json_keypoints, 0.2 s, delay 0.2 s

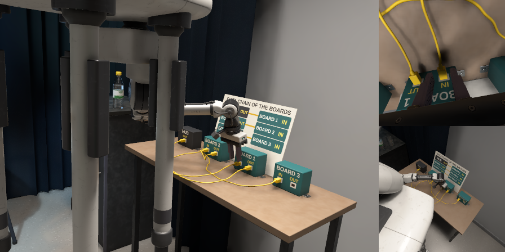R 699 -136 66, 25 -10 -96, 36 93 0, 31. Camera -561 -591 499, 85 47 -23, 49 -87 7
{"arm": {"points": [669.6, -124.1, 181.9, 689.9, -159.8, 66.4, 708.4, -112.5, 66.2]}}

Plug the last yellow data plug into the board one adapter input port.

{"arm": {"points": [615.9, -102.5, 255.1, 636.0, -138.2, 139.5, 654.5, -90.9, 139.3]}}
